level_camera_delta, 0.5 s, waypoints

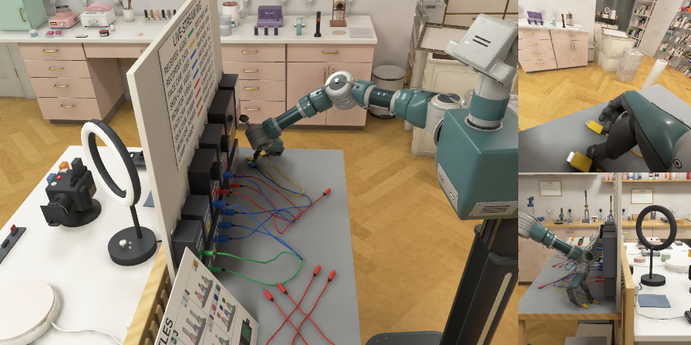R -4 957 1471, -25 89 39, 79 -5 62, 39, tips 18 -1 124, 21 59 125, 5 46 118, -10 40 66, -21 39 60. Base. Camera 972, -2 58 81, 100 3 0

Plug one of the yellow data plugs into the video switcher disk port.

R500498499500499499501t501499500i500500500m500500500r500500499l500500500 B500500500
